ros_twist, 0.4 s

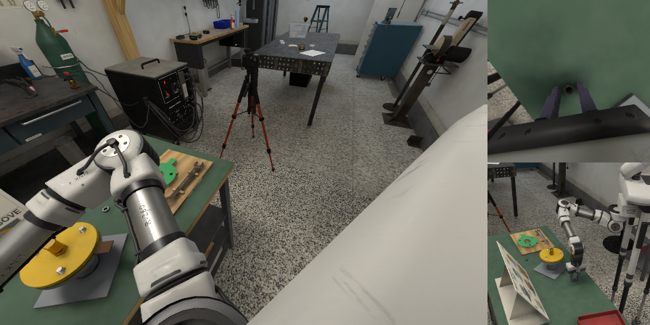R 485 308 16, 0 0 -100, 92 40 0, 32. Base. Camera 237 -49 574, 59 -43 -68, -59 -81 0

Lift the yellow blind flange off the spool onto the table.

twist: {linear: {x: 0.031, y: -0.020, z: 0.134}, angular: {x: -0.01, y: -0.02, z: 0.02}}
gripper: {position: 0.045}
cmd_vel: {linear: {x: 0.000, y: 0.000}, angular: {z: 0.000}}
